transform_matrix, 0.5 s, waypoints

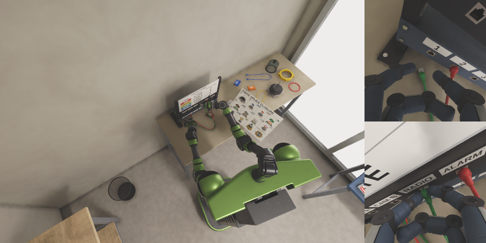R 802 -53 1017, 62 25 -74, -6 -93 -36, 0, tips 0 -11 148, 12 12 144, -12 -22 98. L 729 115 935, 71 8 -70, 44 -83 36, 4, tips 0 20 149, 12 -23 147, -12 22 97. Base. Camera -32 371 2552, 43 -11 -89, -34 -94 -5
right matrix: 0.780 -0.059 0.623 0.802 -0.270 -0.930 0.250 -0.053 0.565 -0.363 -0.741 1.017; gripper: 0.000; thumb: 0.000 -0.011 0.148; index: 0.012 0.012 0.144; middle: -0.012 -0.022 0.098
left matrix: 0.548 0.436 0.714 0.729 0.558 -0.826 0.077 0.115 0.623 0.356 -0.696 0.935; gripper: 0.004; thumb: 0.000 0.020 0.149; index: 0.012 -0.023 0.147; middle: -0.012 0.022 0.097
base: 0.000 0.000 0.000

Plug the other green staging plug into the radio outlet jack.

right matrix: 0.781 -0.057 0.622 0.803 -0.268 -0.930 0.251 -0.052 0.564 -0.363 -0.742 1.016; gripper: 0.016; thumb: 0.000 -0.030 0.148; index: 0.012 0.026 0.143; middle: -0.012 -0.022 0.097
left matrix: 0.548 0.436 0.714 0.730 0.558 -0.826 0.077 0.115 0.623 0.356 -0.696 0.934; thumb: 0.000 0.021 0.149; index: 0.012 -0.022 0.146
